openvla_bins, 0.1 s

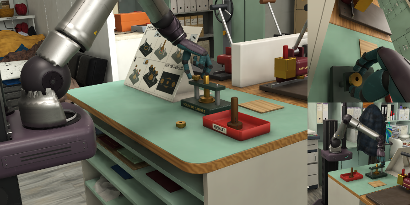R 151 -96 1332, 6 96 26, 100 -5 -3, 30, tips 15 24 124, 24 69 125, 6 69 125, -10 43 56, -22 42 51. Camera 382, -7 -96 -27

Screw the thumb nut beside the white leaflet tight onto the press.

128 128 128 126 93 119 77 128 128 128 128 128 128 128 128 128 128 128 128 128 128 128
